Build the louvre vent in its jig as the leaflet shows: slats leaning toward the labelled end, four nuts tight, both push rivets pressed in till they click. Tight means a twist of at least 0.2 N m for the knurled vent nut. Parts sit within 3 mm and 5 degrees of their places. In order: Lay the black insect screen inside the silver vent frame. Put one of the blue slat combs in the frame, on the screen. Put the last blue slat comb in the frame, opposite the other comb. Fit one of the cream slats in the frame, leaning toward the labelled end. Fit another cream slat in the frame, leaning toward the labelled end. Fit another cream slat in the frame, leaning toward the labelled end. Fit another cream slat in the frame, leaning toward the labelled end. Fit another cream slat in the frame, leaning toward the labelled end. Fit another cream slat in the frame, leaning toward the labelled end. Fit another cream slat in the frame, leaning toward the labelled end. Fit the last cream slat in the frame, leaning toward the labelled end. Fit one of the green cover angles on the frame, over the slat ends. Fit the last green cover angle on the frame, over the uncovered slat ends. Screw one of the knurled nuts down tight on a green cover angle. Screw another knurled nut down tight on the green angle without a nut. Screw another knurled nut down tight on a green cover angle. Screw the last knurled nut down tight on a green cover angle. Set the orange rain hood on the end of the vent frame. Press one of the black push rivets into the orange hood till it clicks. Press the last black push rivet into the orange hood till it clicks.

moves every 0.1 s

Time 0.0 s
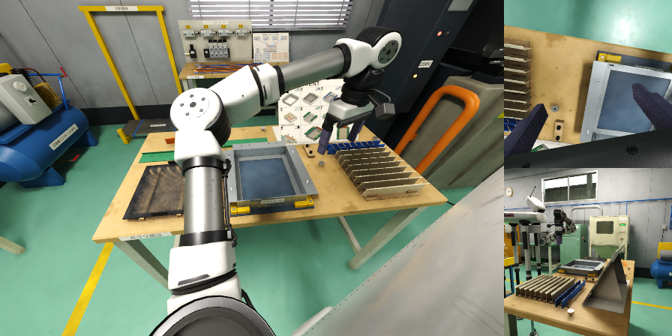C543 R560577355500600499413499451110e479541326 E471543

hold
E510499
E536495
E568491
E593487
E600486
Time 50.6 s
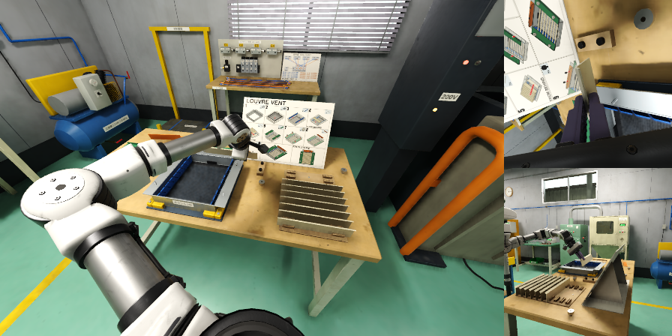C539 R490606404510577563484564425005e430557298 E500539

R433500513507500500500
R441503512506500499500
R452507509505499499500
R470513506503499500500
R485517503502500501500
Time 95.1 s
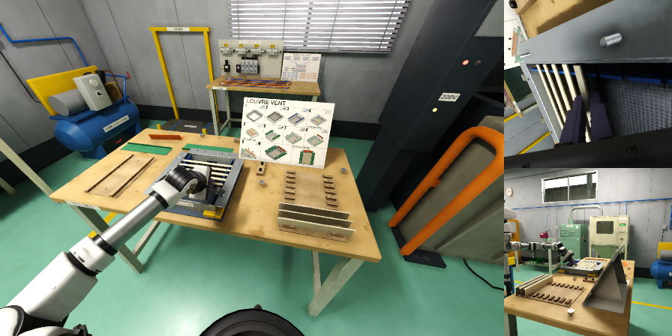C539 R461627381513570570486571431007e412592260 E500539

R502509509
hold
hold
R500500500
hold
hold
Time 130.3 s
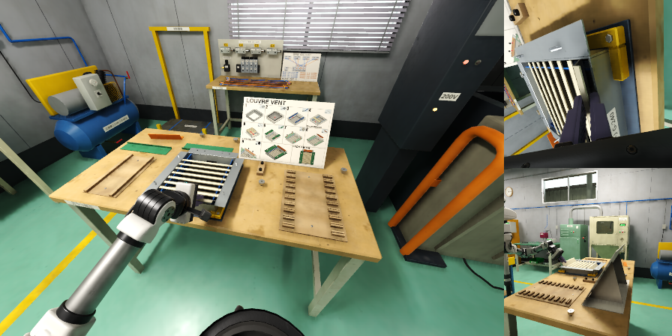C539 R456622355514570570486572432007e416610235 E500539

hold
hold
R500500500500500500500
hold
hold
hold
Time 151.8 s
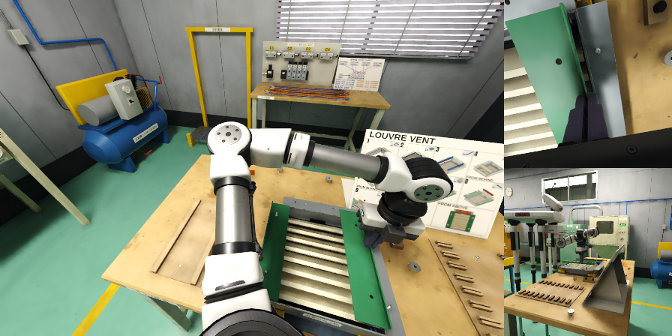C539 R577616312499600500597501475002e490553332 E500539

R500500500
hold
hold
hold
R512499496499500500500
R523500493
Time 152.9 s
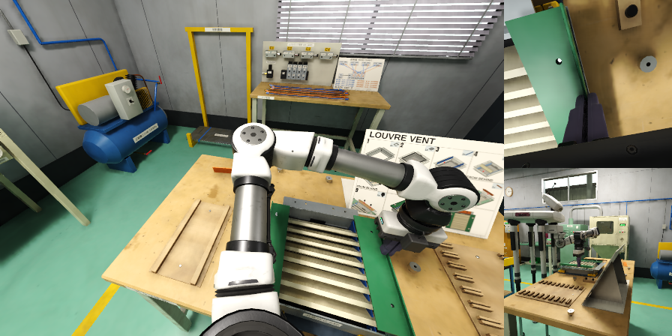C539 R588620308499600499597500475002e502555333 E500539

R500514500
R500509500
hold
hold
R500501500500500500511
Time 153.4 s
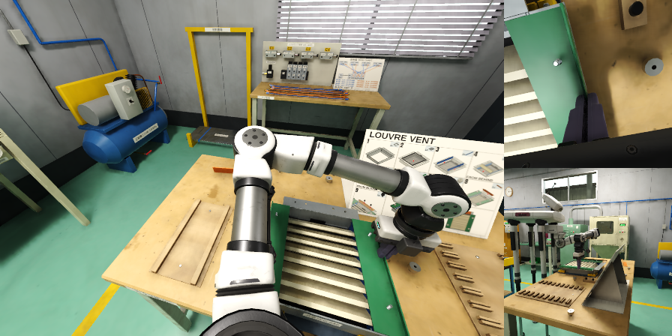C539 R588623309499600500597500475002e502556333 E500539

hold
hold
hold
hold
hold
R500488500
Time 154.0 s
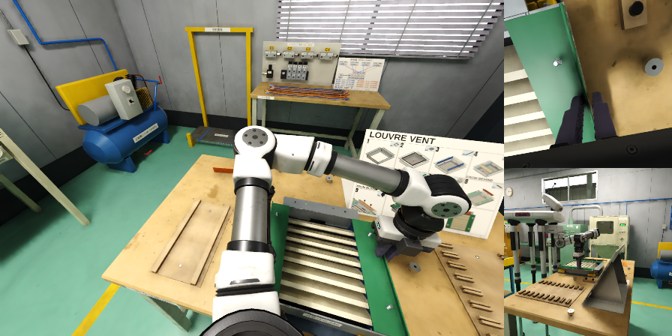C539 R588623308499600500597501475013e503556334 E500539

R502476500500500500528
R513470498500496500500
R528474496500491500500
R545488493500487500500
R553502492500484500500e553502493
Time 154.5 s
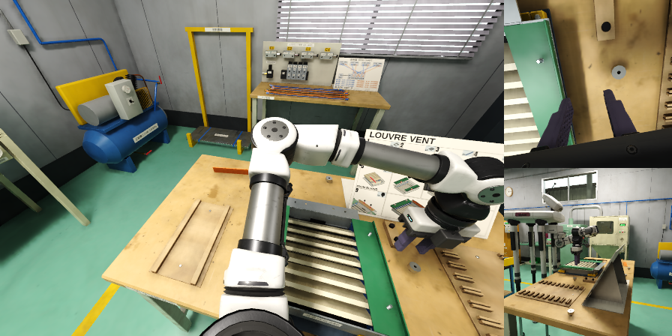C539 R599612307499600499599501486040e512550331 E500539

R546518493500486500500
R531528495500490500500
R515529498
R506524499
R501514500
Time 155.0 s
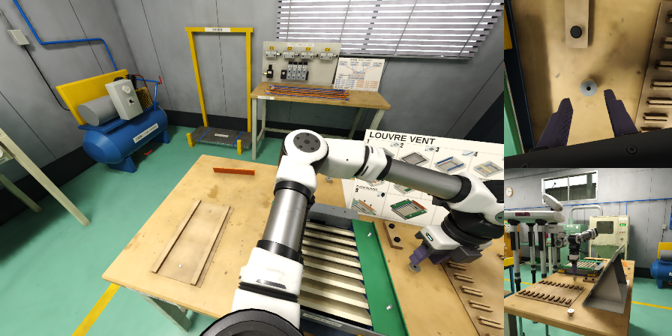C539 R613625305499600499600501501041e527556329 E500539

hold
hold
hold
R500509500
R500517501
R500519501
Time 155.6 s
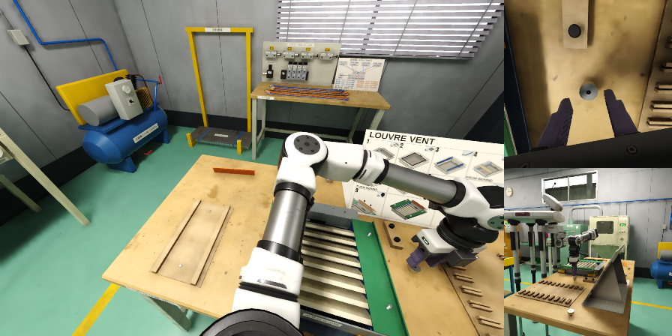C539 R613629305499600499600501501041e528559330 E500539

R500515500
R500514499
R500512500
R500508500
R500503500
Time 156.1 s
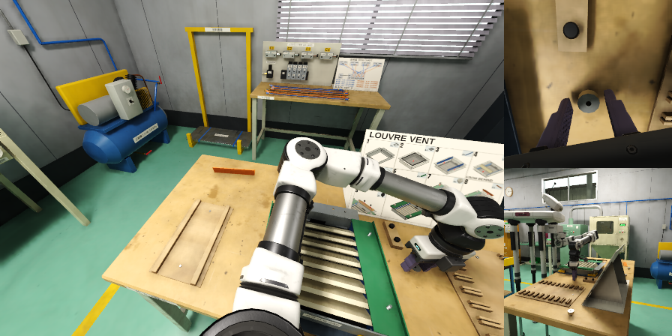C539 R613635305499600500600501500041e528562330 E500539

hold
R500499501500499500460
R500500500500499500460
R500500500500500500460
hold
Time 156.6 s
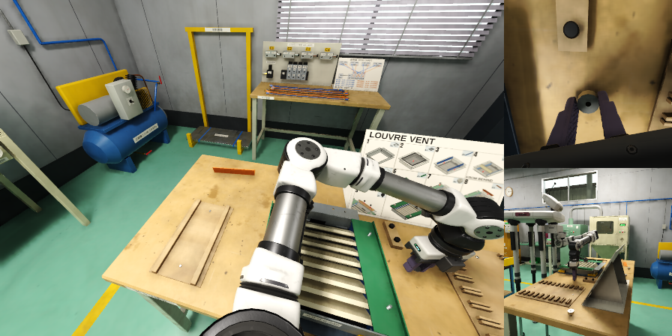C539 R613635305499600500600501501026e528562330 E500539

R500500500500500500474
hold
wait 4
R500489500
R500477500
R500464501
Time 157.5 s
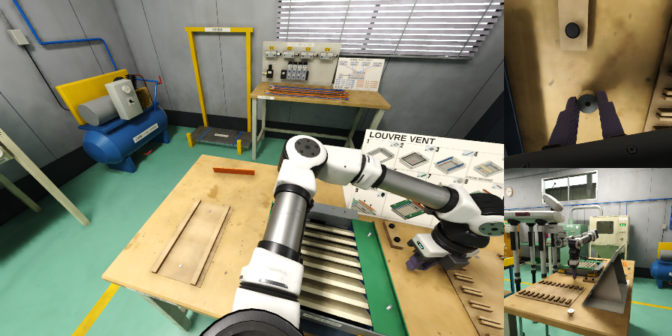C539 R613633305499600499600501501024e528559330 E500539

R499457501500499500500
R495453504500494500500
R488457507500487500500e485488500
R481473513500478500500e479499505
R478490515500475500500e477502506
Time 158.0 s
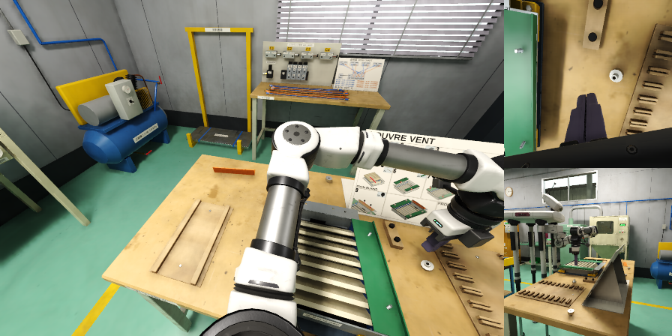C539 R609610308500600500598500519000e521552330 E500539

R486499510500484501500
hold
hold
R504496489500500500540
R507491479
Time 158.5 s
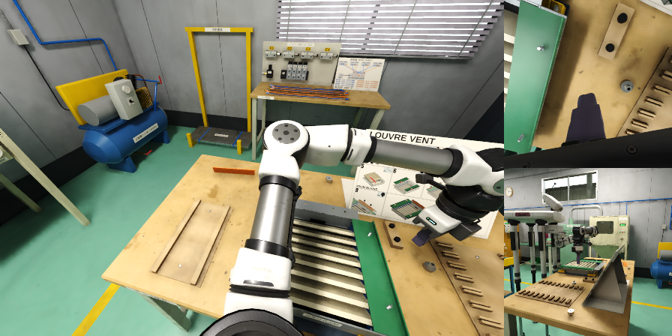C539 R605610310499600500595501532000e519551330 E500539

R508490476
R507492480
R504495489
hold
R500500500
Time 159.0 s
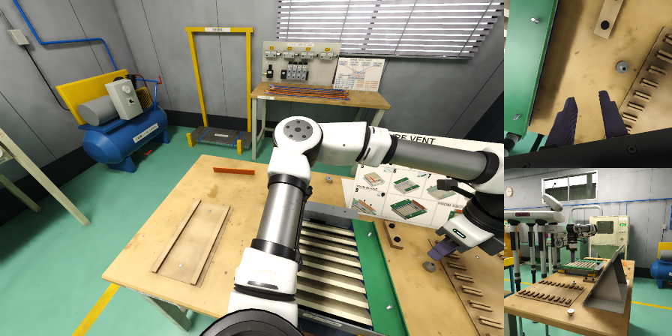C539 R608606301499600500595501533029e523549328 E500539

hold
hold
R503506502496497498500
R508513504492493495500
R512521508488488493500
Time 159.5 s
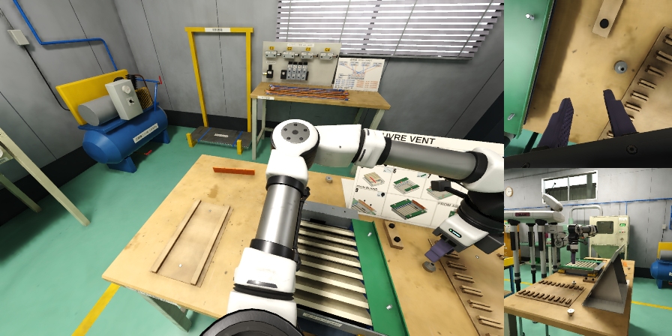C539 R610608302503600495593500537040e522552330 E500539

R516525509485486491500
R519529511482483489500
R521532512481482488500
R519529512483483488500
R516524510486485490500
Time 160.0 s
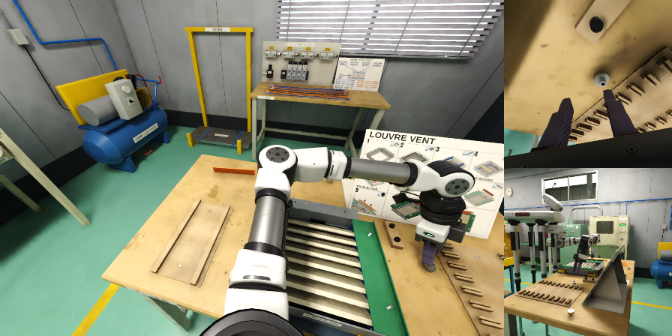C539 R619623307526592470578499562040e515571335 E500539

R512516507489489493500
R508511505492493495500
R504506503
hold
hold
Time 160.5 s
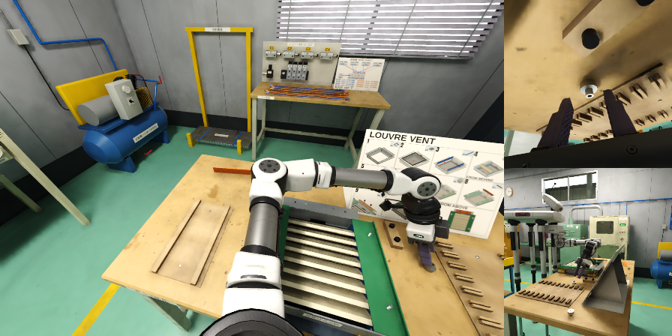C539 R623628310536585463571501571040e512580336 E500539

R500500500
hold
R500500500500499500500
hold
R500500500500500500500
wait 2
R504508496
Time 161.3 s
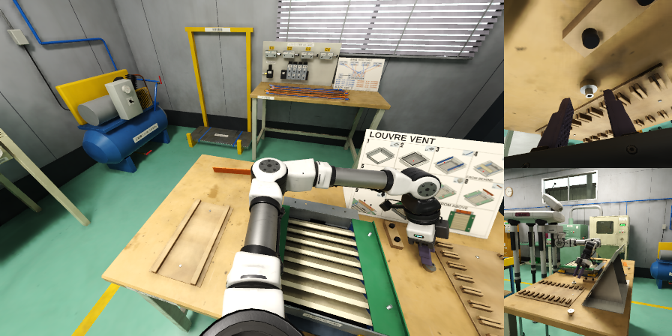C539 R623629310537585463570501571040e512579336 E500539

R507515493
R508516493
R506512495e505510499
R505511495
R504511495
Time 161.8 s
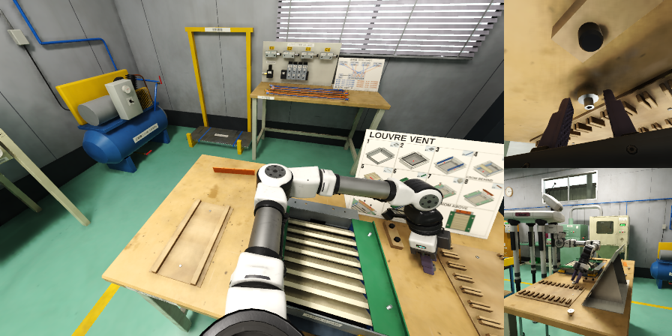C539 R627636306536586463570501571040e515584336 E500539

R503507497
hold
hold
R500500500500500500460
hold
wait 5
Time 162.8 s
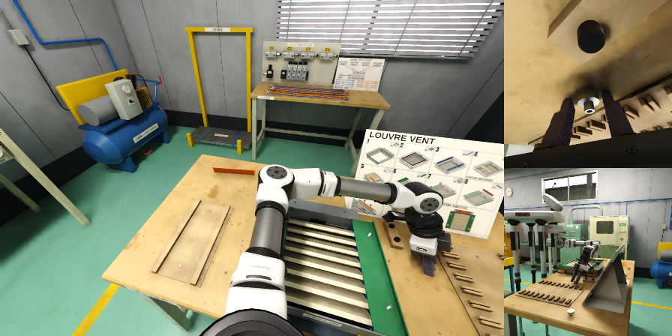C539 R627637306536586463570501571029e516584336 E500539

hold
hold
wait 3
R500489500
R500477500
R499467500502502500500
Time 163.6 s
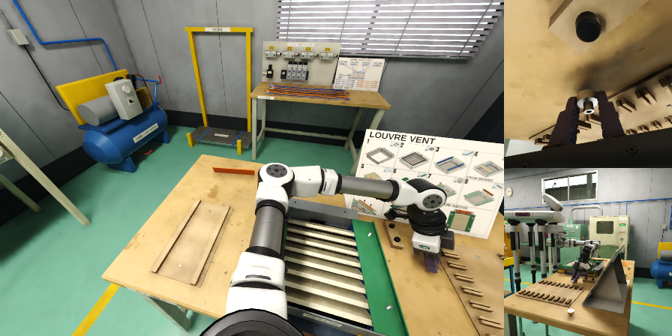C539 R627634306537585463570501571024e516582336 E500539

R499467500506504500500
R499478500512509500500
R498493500518513500500
R498501501524517500500
R498502502529520500500
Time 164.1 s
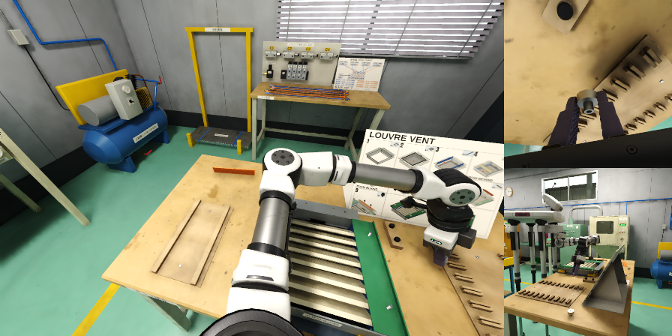C539 R626624306531593479582485555024e519570334 E500539

R498501502531522500500
R498501501532523500500
R498501501533523500500
R499500501533523500500
R499498501533523500500e511488493
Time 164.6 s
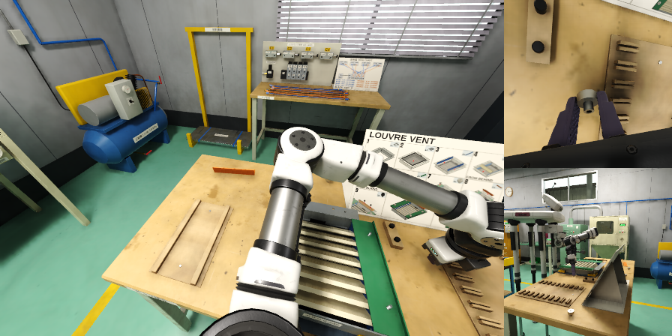C539 R625625307531592522594467503024e526554329 E500539

R500498501532523500500e510499496
R501498501532522500500e509506499
R501497500532522500500e509502497
R501497499529520500500e506505500
R501496498526518500500e506503499
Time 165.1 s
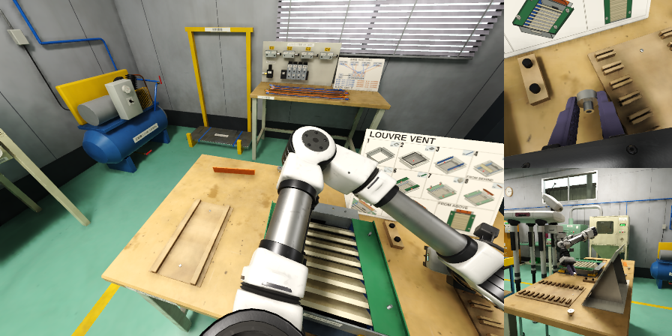C539 R625623307546571553585482450024e530555328 E500539

R501497498522515500500e506497497
R501500498518513500500
R501510499513509500500
R500520499509506500500
R500525499505503500500
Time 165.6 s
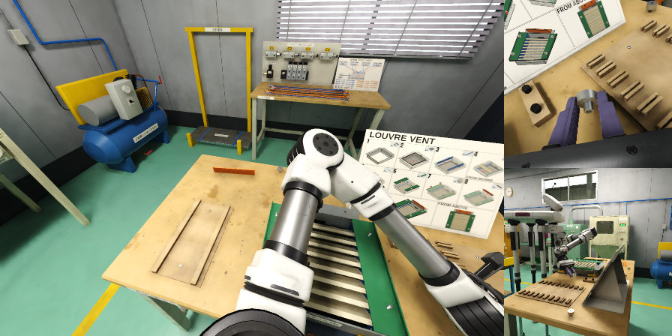C539 R626627307558554561573499431024e534556327 E500539

R500522500e507512501
R500514500e505507500
hold
hold
hold
hold
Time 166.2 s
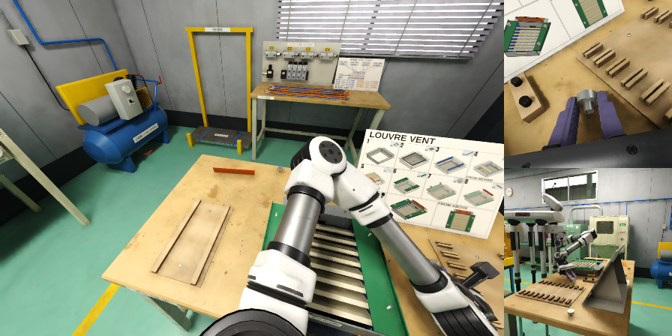C539 R626633306559553561572501431024e536559327 E500539

R495501497500495500500
R490501494500490500500
R486501491500486500500
R486501491500485500500
R488503492500487500500
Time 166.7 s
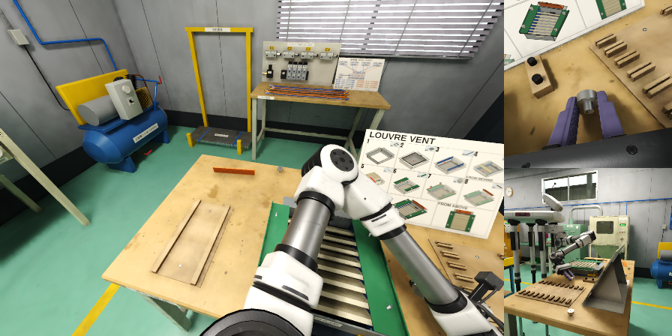C539 R620633303546553571584500446024e542563325 E500539

R492504495501491500500
R496506498
R499507499500498500500
R500505499
R500502500
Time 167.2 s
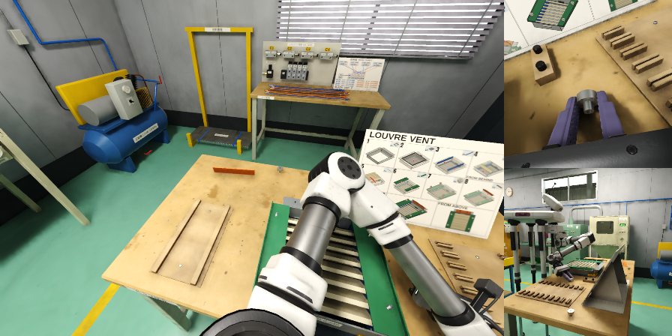C539 R619636302541553575587501451024e546567323 E500539

hold
hold
R500500500500501500513
hold
R500500500500500500500
hold
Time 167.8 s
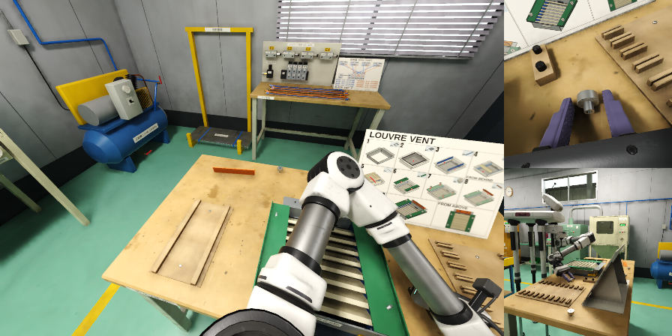C539 R619636302542553574587501451037e546566324 E500539

hold
hold
R495495492500500500504e505485494
R492490486499500501500e507475490
R493489487495500503500e499478495
